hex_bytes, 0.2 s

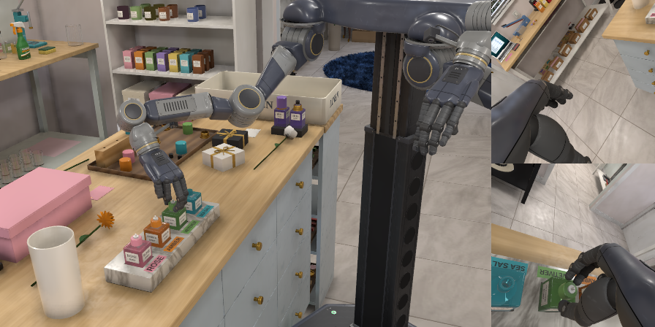R -202 635 1209, 1 100 -1, 71 -2 -71, 29, tips 15 25 125, 23 68 125, 6 69 126, -10 40 66, -22 39 60. L 350 387 972, 0 100 0, 75 0 66, 96, tips 15 12 123, 21 -106 124, 4 -106 125, -13 -107 122, -28 -104 102. Base. Camera 737, -1 40 91, 100 3 0

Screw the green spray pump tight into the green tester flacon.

800800800800800800D0D8088638008007C28018007B4800800800800800800800800800800800800800000800800800800800800800800800800800800800800800800800800
